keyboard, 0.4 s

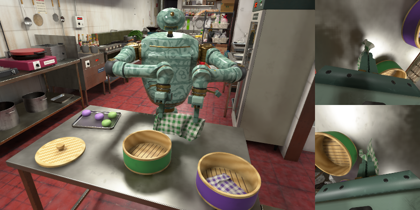R 24 427 813, -5 98 -17, 30 18 94, 3. L 185 429 770, -5 99 -16, -28 -17 -95, 2. Base. Camera 554, 1 42 91, 100 -1 0

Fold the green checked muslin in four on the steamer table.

R> d13 f43 w45 k7 j3 z2 L> d13 f42 w46 k8 j2 x2
